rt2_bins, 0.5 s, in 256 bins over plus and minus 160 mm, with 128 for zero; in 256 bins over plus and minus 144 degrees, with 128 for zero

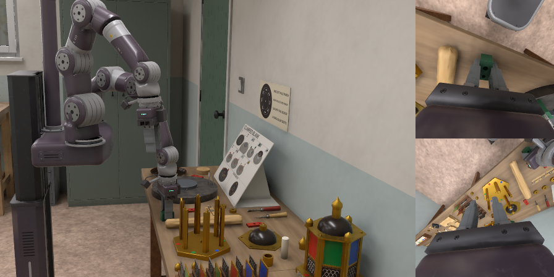R 270 -364 1152, 9 -5 -99, 48 88 0, 34. L 341 -147 842, 1 0 -100, -18 98 0, 23. Base. Camera 141 -1664 1470, 22 95 -22, 98 -22 3

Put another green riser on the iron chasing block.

0 128 128 128 128 128 128 163 128 129 142 128 128 128 255 128 128 128
